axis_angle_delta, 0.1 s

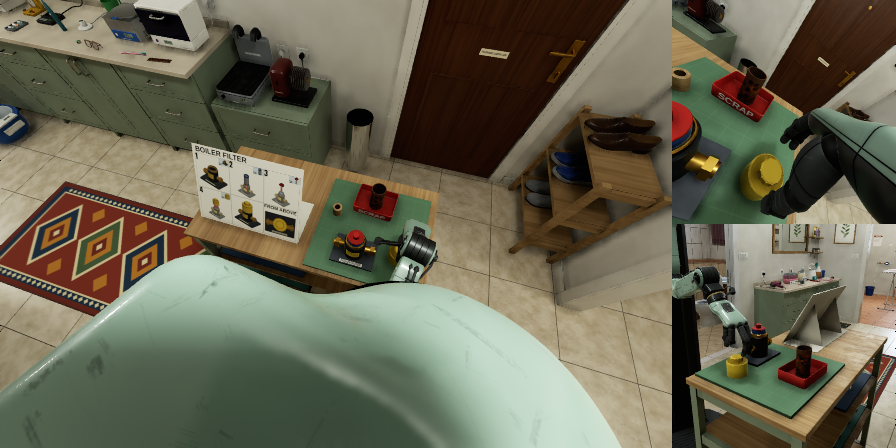R 516 115 981, -1 0 -100, 96 27 -1, 88, tips 19 3 149, 31 110 150, 9 110 150, -13 49 80. Camera 80 43 1800, 37 32 -87, 65 -76 0

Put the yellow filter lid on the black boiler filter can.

position: 0.0 0.0 -0.3; rotation: -0.50 -0.74 -0.45 0.4; gripper: 9.0; thumb: 0.0 -0.1 0.0; index: 0.0 0.1 0.0; middle: 0.0 0.1 0.0; ring: 0.0 0.0 -0.1
